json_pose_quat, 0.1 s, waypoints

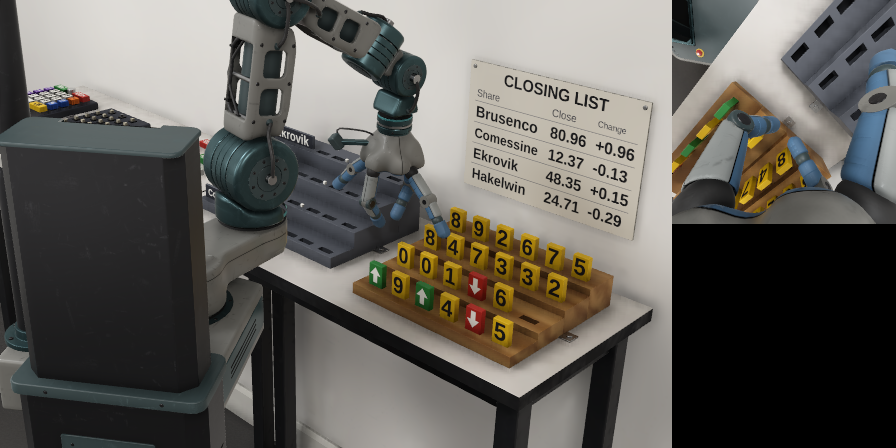R 422 -260 66, 4 4 -100, 82 -57 1, 22, tips 0 -20 158, 124 0 138, 0 20 158, -124 0 138. Base. Camera -1149 -449 764, 90 16 -41, 18 -98 1
{"arm": {"position": [0.422, -0.260, 0.066], "rotation": [0.008, -0.886, -0.462, -0.028], "gripper": 0.022, "thumb": [0.000, -0.020, 0.158], "index": [0.124, 0.000, 0.138], "middle": [0.000, 0.020, 0.158], "ring": [-0.124, 0.000, 0.138]}, "base": [0.000, 0.000, 0.000]}

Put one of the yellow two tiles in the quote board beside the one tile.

{"arm": {"position": [0.378, -0.353, 0.069], "rotation": [0.012, -0.886, -0.464, -0.025], "middle": [0.000, 0.021, 0.158]}}
